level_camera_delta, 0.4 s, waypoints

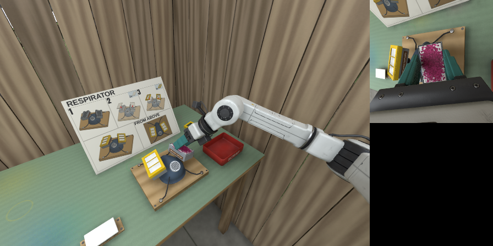R -10 408 446, -62 76 18, 63 34 70, 47. Base. Camera 527, 0 57 82, 100 0 0

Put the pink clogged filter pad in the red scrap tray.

R509482507501503498496 B500500500
